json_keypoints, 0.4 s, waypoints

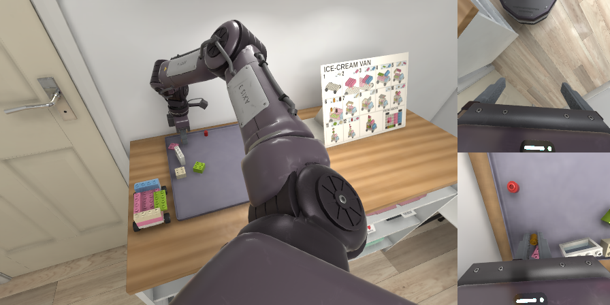R 531 -557 24, 0 1 -100, -70 71 0, 14. L 504 89 140, 0 0 -100, 0 100 0, 110. Base. Head -63 43. Camera 94 -76 545, 33 -65 -69, -89 -45 0
{"right": {"points": [530.3, -557.7, 143.9, 542.6, -569.2, 23.8, 518.6, -544.8, 23.9]}, "left": {"points": [504.1, 89.2, 259.9, 503.9, 154.5, 140.0, 503.9, 24.5, 139.7]}, "base": [0.0, 0.0, 0.000], "head": [-1.098, 0.752]}

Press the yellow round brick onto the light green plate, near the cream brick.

{"right": {"points": [516.3, -530.4, 191.0, 523.8, -537.1, 71.0, 509.6, -522.6, 71.0]}, "left": {"points": [503.9, 89.2, 259.8, 503.8, 154.4, 139.9, 503.8, 24.4, 139.8]}, "base": [-0.1, 0.0, 0.000]}
